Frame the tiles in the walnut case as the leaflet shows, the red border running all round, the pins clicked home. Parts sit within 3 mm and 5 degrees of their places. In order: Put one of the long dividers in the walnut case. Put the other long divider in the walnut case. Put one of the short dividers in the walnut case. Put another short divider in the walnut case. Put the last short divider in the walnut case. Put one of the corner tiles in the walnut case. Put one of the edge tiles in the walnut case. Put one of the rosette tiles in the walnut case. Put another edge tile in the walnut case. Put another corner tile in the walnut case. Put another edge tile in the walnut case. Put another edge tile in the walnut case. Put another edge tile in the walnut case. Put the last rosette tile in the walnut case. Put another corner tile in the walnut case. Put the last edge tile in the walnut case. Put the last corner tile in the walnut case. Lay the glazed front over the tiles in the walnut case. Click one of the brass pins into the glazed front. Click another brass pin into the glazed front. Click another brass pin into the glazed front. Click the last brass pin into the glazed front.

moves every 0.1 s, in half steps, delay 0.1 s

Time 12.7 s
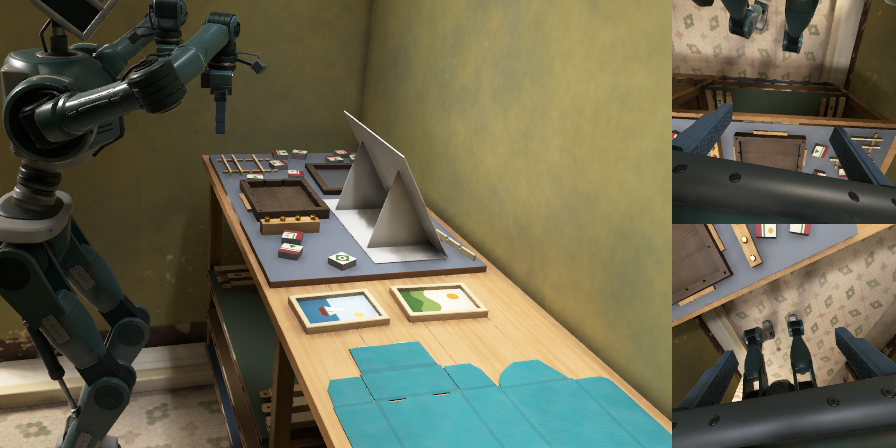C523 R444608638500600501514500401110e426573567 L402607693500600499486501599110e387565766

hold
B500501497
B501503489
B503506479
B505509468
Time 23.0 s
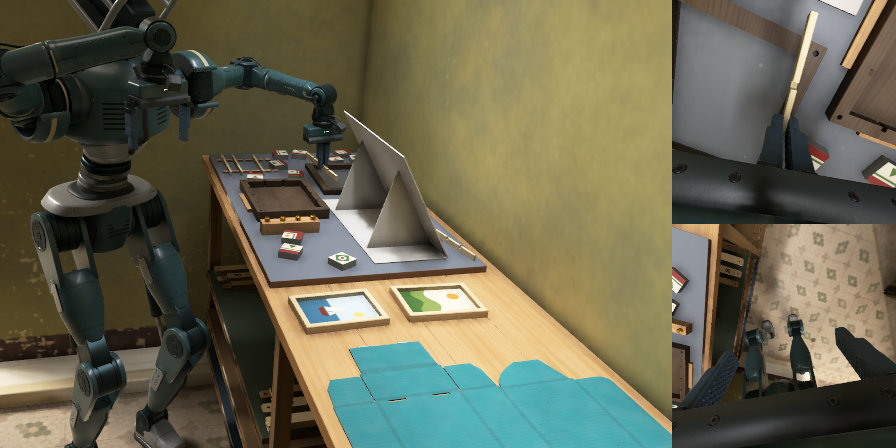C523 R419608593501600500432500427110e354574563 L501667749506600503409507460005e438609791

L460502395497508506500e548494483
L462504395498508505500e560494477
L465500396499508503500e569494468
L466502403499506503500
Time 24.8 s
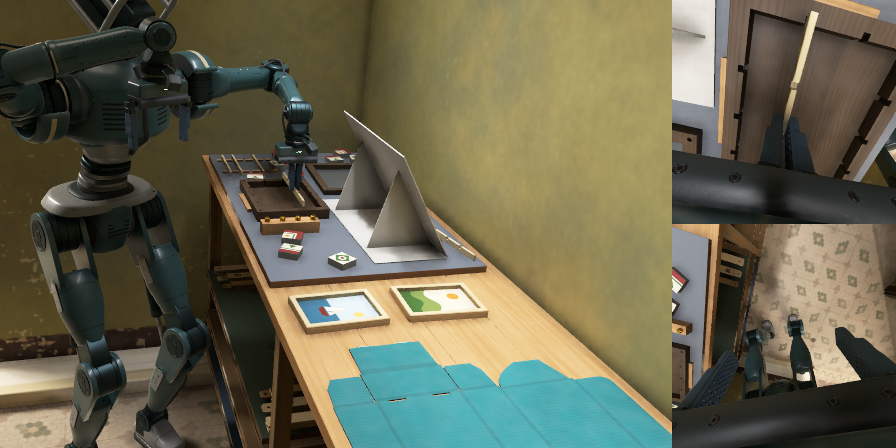C523 R419608593501600500432500427110e354574563 L486671708500600500405500470005e462606779

L498512501
L498512501
L500512500
L502512499
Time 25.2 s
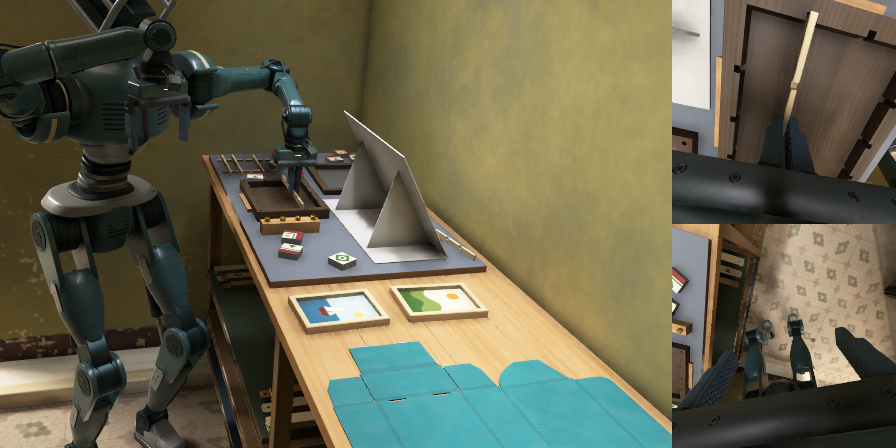C523 R419608593501600500432500427110e354574563 L486673708500600500405500469005e463606778

L500512500
L500510500
L499510498
L499512498498500501500
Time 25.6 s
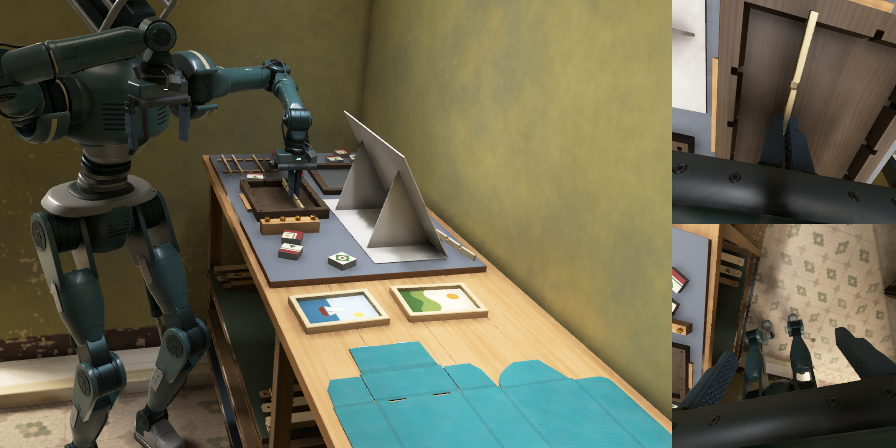C523 R419608593501600500432500427110e354574563 L486676708500600500405500469005e463605778

L500512500
L500508500
L500504500
hold
L500500500
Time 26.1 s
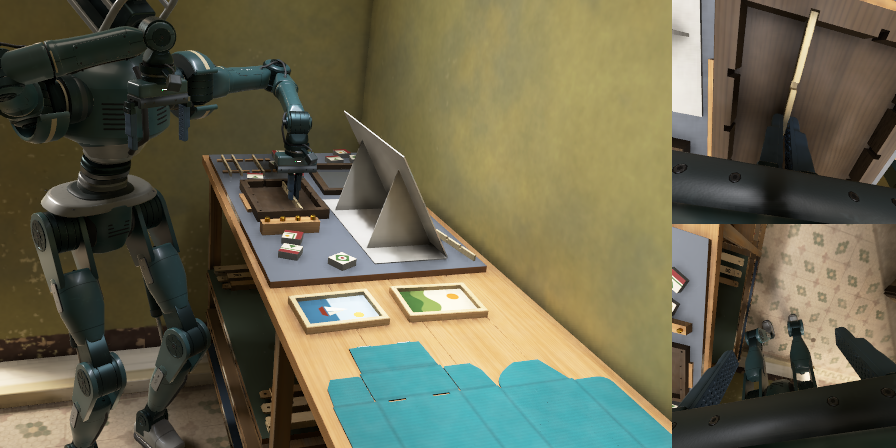C523 R419608593501600500432500427110e354574563 L486677708500600499405500469005e463605778

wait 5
L500500500500500500512
hold
hold
hold
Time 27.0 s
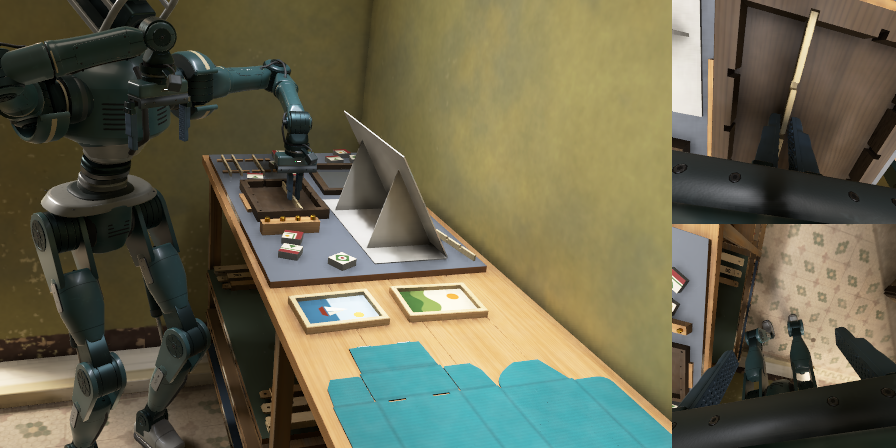C523 R419608593501600500432500427110e354574563 L486677708500600499405500469017e463605778

L500496500
L500478500
L500460500
L501452502502500499500
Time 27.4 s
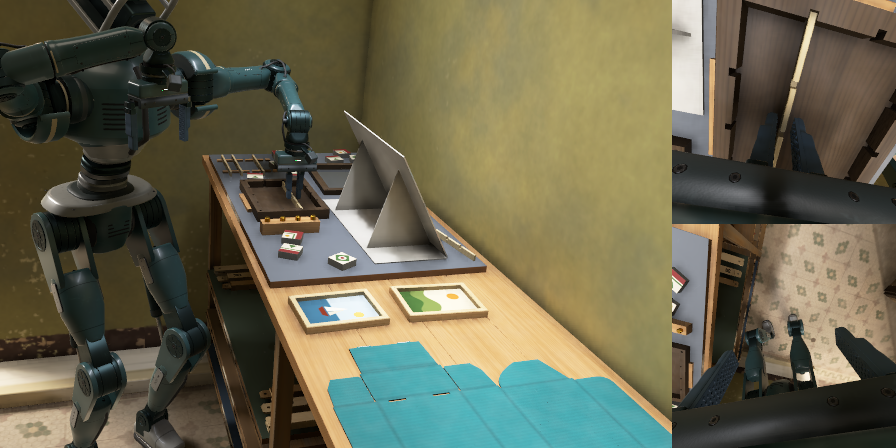C523 R420608593501600500432500427110e354574563 L486675708500600499405500469017e463605778

L501456502
L500474500
hold
hold
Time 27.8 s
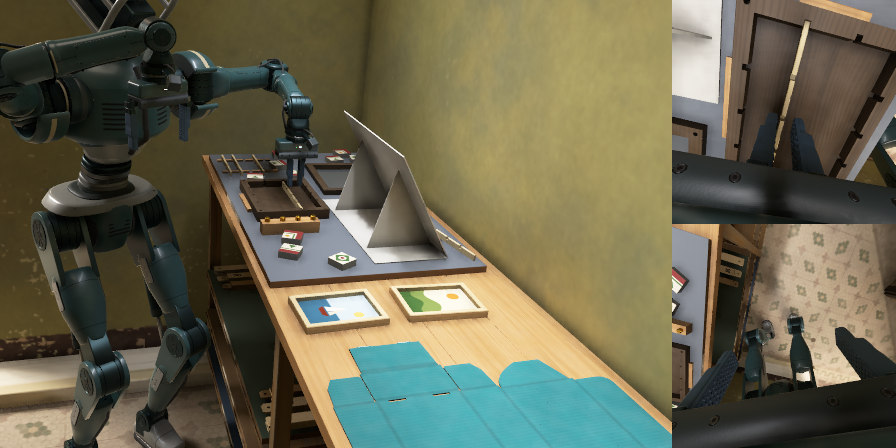C523 R419608593501600500432500427110e354574563 L486667708501600500405500469017e462605779

hold
B504498498
B514493493
B528486485
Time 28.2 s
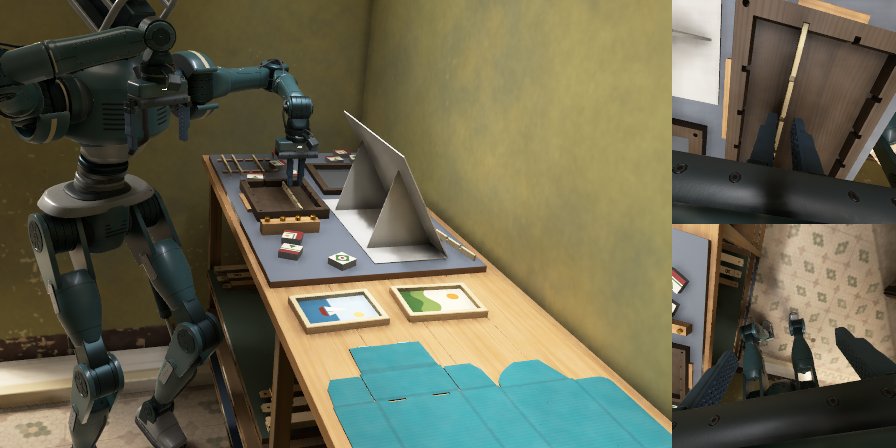C523 R419608591501600500431500427110e354574560 L487667705501600499405500470017e463605776

B540479479
B548475475
B551473474
B548474475
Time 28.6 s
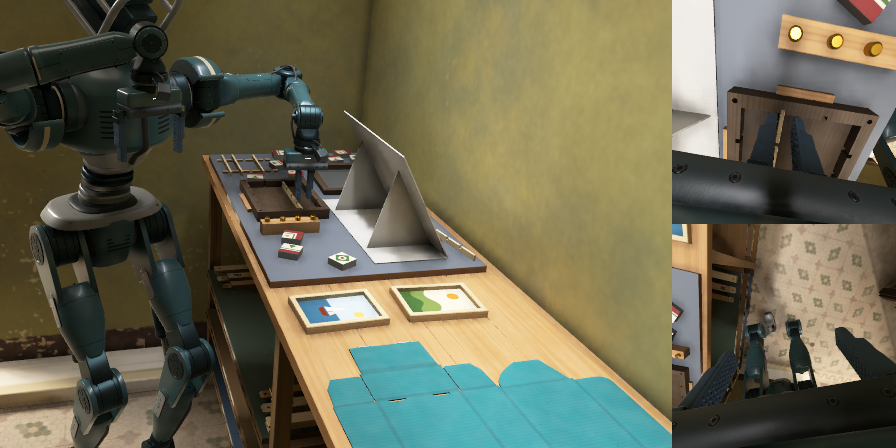C523 R420608566501600500426500432110e352574541 L496667675500600500403500477017e477605748

B541478479
B531484484
B517491491
B508497496
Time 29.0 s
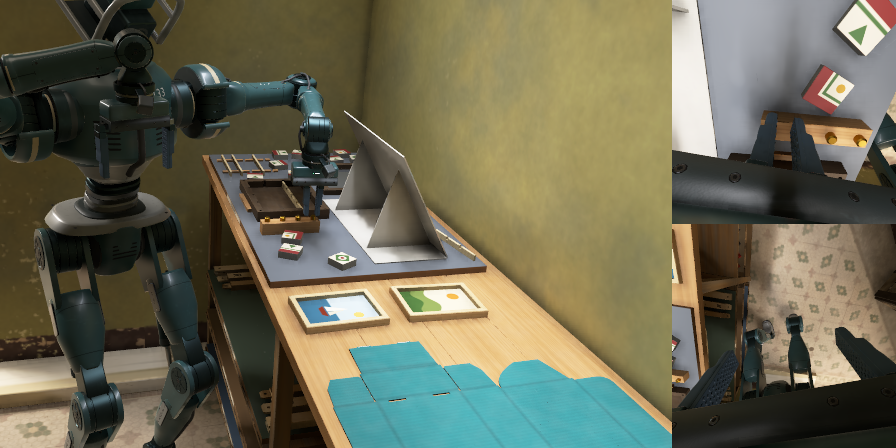C523 R420608548501600500423501436110e350574528 L500667654500600500402500482017e485605729

B511496494
B525491487
L501500494 B540486480
B549482475
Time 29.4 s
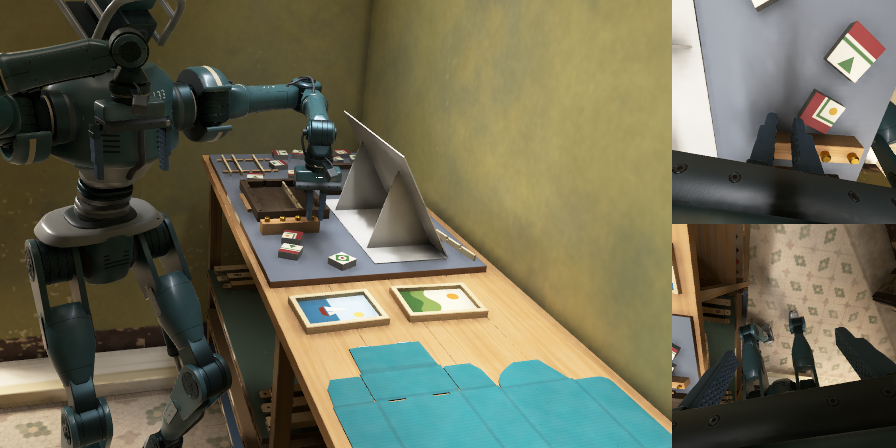C523 R420608538501600500421500439110e350574518 L504667640501600500401500485017e492605714

B553480473
B552481474
B546483477
B536487482
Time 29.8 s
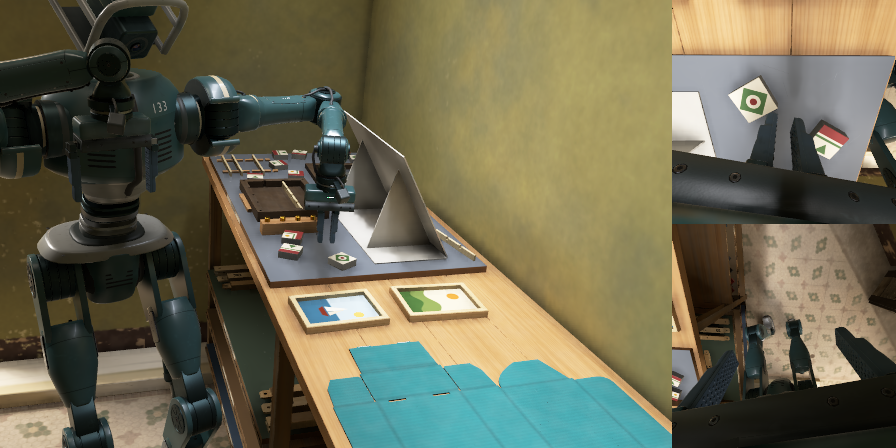C523 R419608512501600500416501445110e348574499 L511667608500600500400500493017e505605683

B522492489
B509497495
B510498495
B522496489
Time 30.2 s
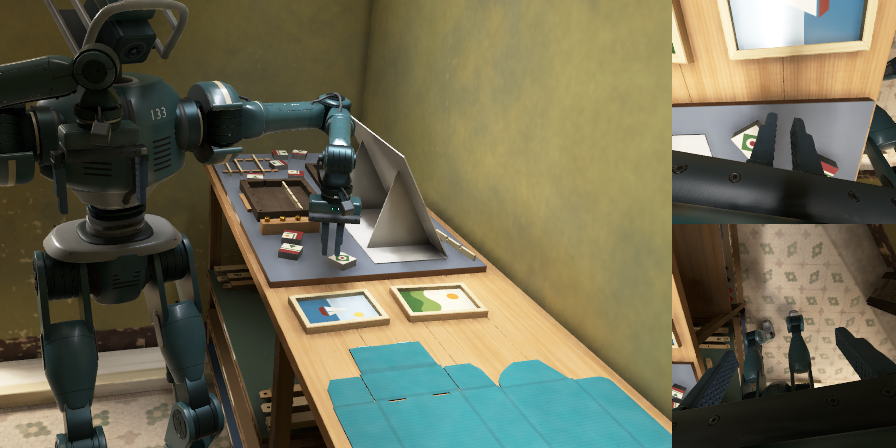C523 R418608505501600500415500447110e347574492 L513666598500600500400500496017e508605672

B538492482
B550489477
B556487475
B555487475
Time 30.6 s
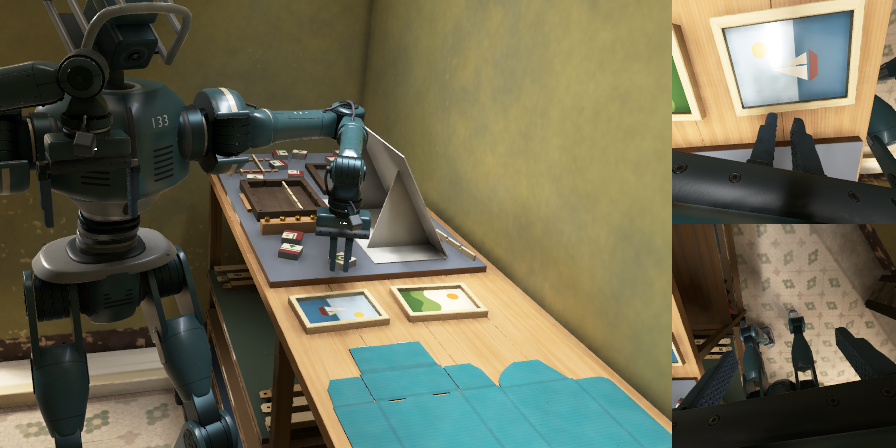C523 R419608484501600500412500453110e346574477 L519667571500600500400500502017e519605646

B550489477
B540491481
B527494487
B512498494
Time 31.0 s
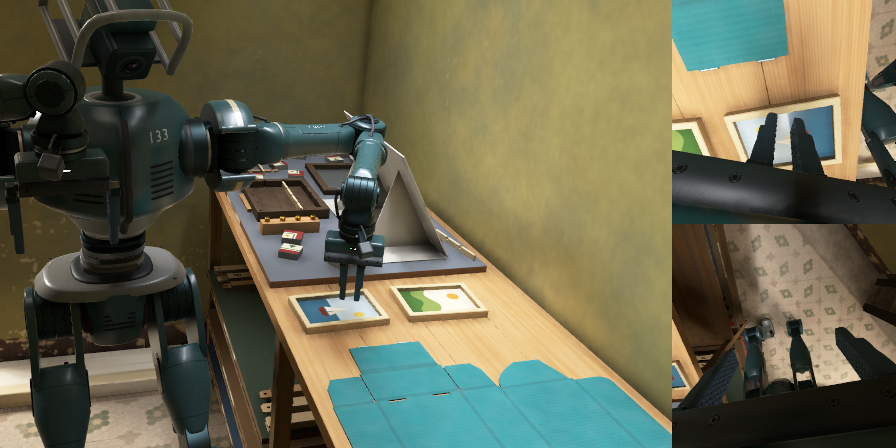C523 R418609464501600500409501458110e345574462 L523667546500600500400500508017e527605621

B509499496
B518499491
B535497484
B548496478
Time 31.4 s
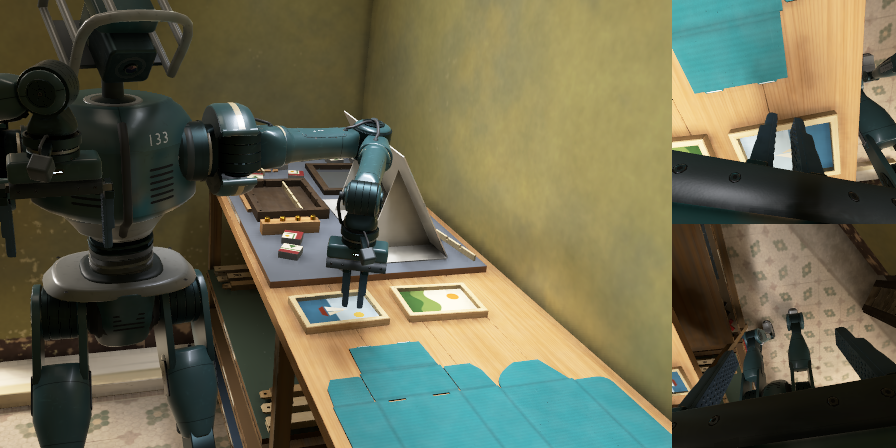C523 R417608458501600499408500460110e345574456 L525666536500600499401501510017e531605610

B555495475
B557495474
B553495475
B543496479
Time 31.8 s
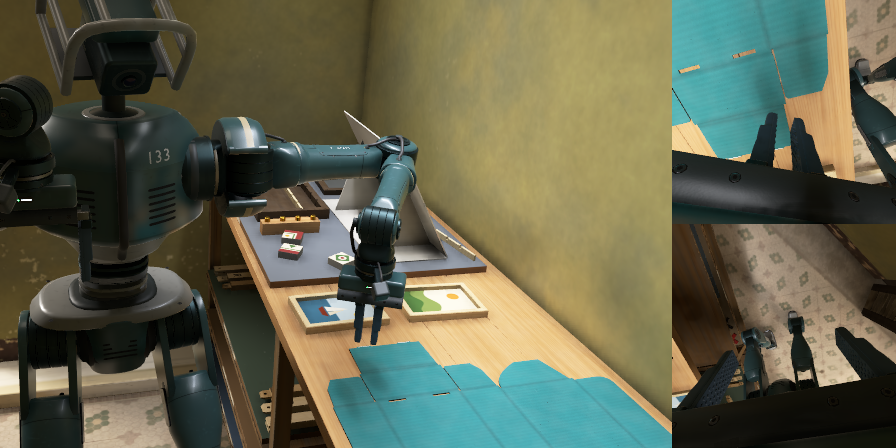C523 R417608436501600500406500467110e345574442 L529667507500600500401500517017e540605586

B531497485
B515499493
hold
hold
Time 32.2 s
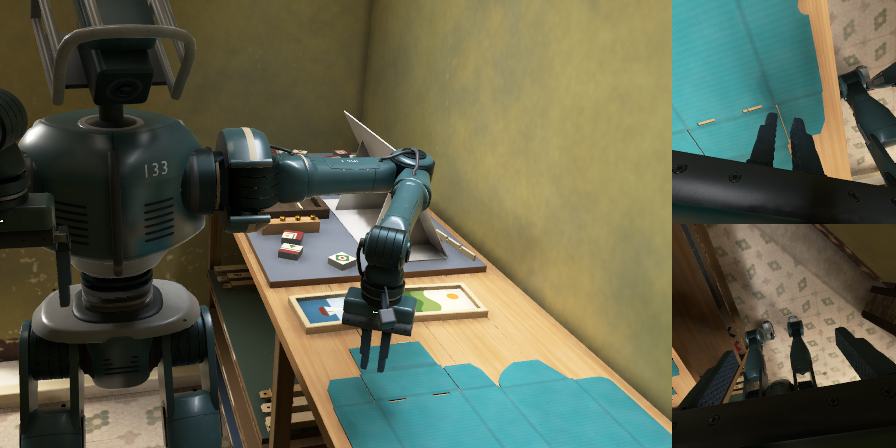C523 R416608425501600500405501470110e344574432 L531667492500600500402500521017e545605566

hold
hold
hold
hold
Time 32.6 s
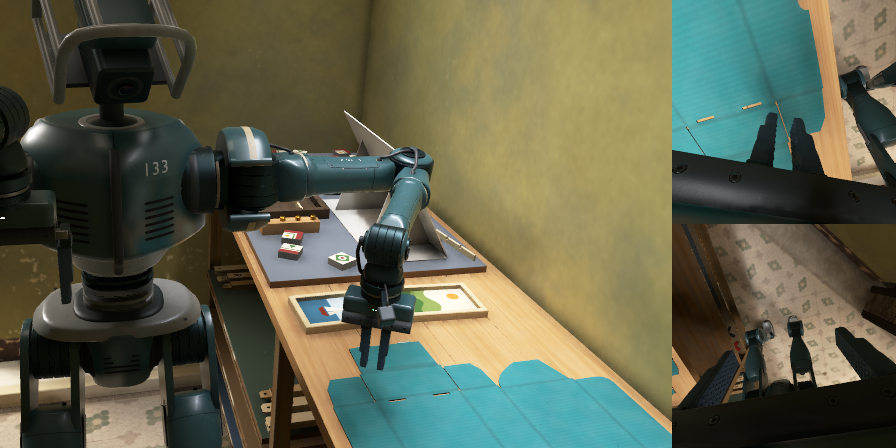C523 R416608426501600500405500470110e344574432 L531667493500600500402500521017e545605566

L505500510500498500503
L512502522501498498500
L523504543504496498500
L532506562504492498500
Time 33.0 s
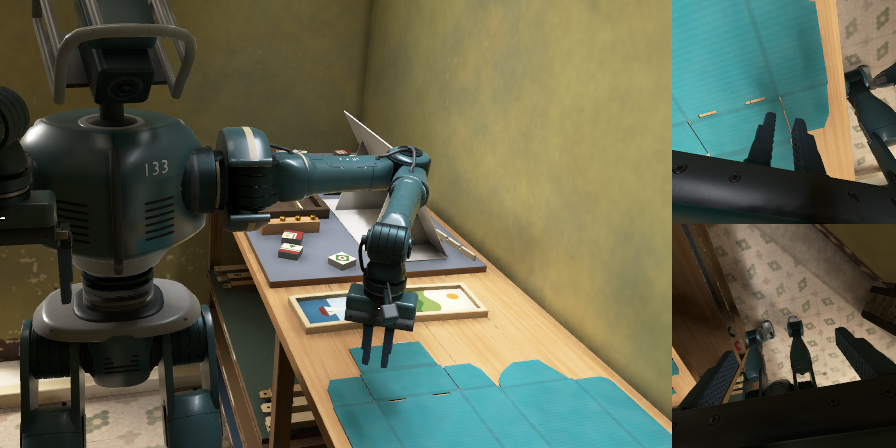C523 R416608426501600500405500470110e344574432 L533667496501600500402501520020e544605569

L543506581505488496500
L549506592506488494500e444504578
L553508597508488495500e441504572
L553510597508488495500
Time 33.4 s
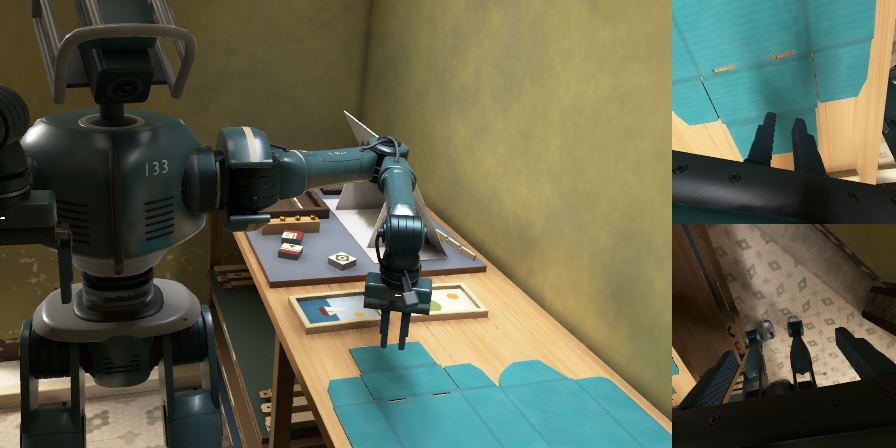C523 R416608426501600500405501470110e344574432 L544668516504600505401504510020e531606588

L552508598508488495500
L552508598508488495500
L553506597508488495500e448496541
L552504598508488495500e453498534
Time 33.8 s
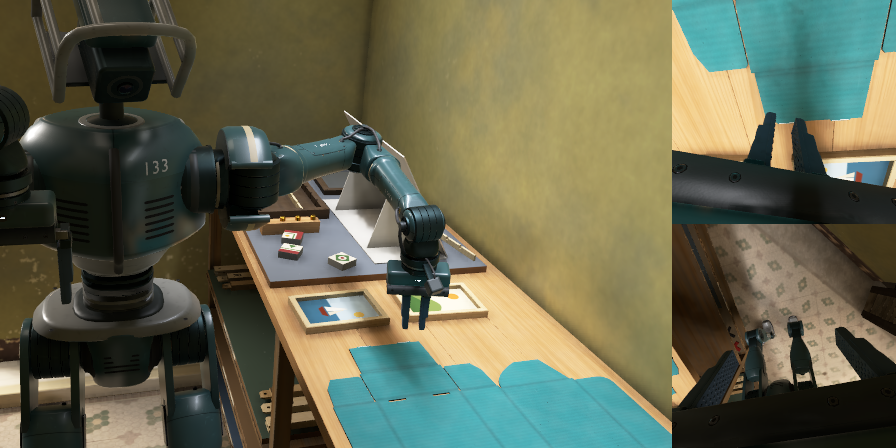C523 R416608426501600500405501470110e344574432 L555670538507599511400506502020e519604599

L552502598508488495500e459496528
L552500598508488495500e467490519
L552500598508486495500e471492517
L552500598508488495500e479494511
